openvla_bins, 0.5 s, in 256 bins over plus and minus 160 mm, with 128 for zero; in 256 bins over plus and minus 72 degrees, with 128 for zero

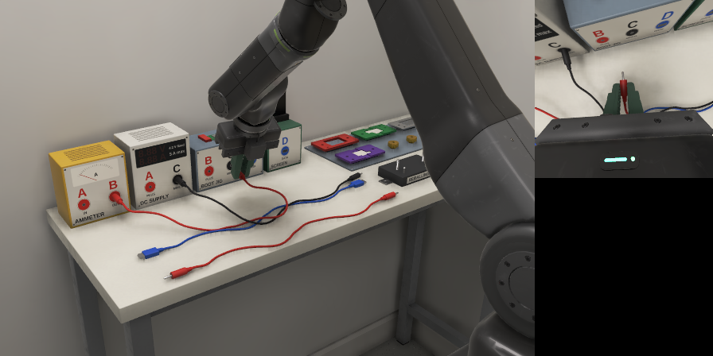R -53 -14 1139, -18 66 73, 90 -19 39, 11. Camera 535, 0 -91 -42

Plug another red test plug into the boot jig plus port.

100 135 151 128 115 122 0
